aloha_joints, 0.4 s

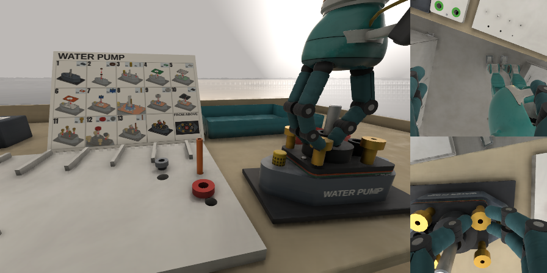R joints 55 90 -32 135 100 -94 -6, 311 -298 113, -1 0 -100, 39 92 -1, 16, tips 0 -17 144, 12 16 145, -12 17 146. L joints 138 85 -83 101 -51 114 -37, 344 275 398, 0 0 -100, 0 -100 0, 126, tips 0 75 145, 12 -74 147, -12 -74 147. Torso joints 473. Base. Head -29 18. Camera 190 -45 188, 83 -45 -31, -48 -88 0
[2.410, 1.477, -1.440, 1.756, -0.888, 1.998, -0.642, 1.00, 0.000, 0.075, 0.145, 0.012, -0.074, 0.147, -0.012, -0.074, 0.147, 0.964, 1.575, -0.560, 2.362, 1.749, -1.641, -0.106, 0.12, 0.000, -0.017, 0.144, 0.012, 0.016, 0.145, -0.012, 0.017, 0.146, 0.473, 0.000, 0.000, 0.000, -0.499, 0.319]

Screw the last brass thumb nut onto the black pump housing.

[2.410, 1.477, -1.440, 1.756, -0.888, 1.998, -0.642, 1.00, 0.000, 0.075, 0.145, 0.012, -0.074, 0.147, -0.012, -0.074, 0.147, 0.988, 1.590, -0.589, 2.368, 1.758, -1.619, 0.801, 0.00, 0.000, -0.004, 0.140, 0.012, 0.007, 0.143, -0.012, 0.006, 0.142, 0.473, 0.000, 0.000, 0.000, -0.496, 0.317]
